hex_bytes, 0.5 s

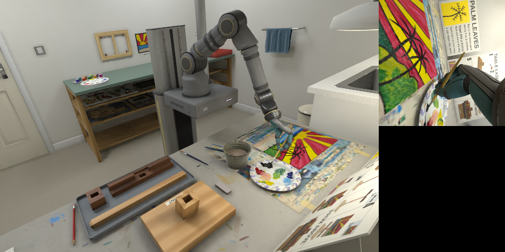R 316 492 715, -29 89 -36, 79 0 -61, 0, tips 13 35 105, 17 45 105, 4 46 106. Base. Camera 551, -4 45 89, 100 10 0

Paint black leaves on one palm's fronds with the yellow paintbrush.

A3288E5A877A7FA705FFF800800800800800800800800800800800800
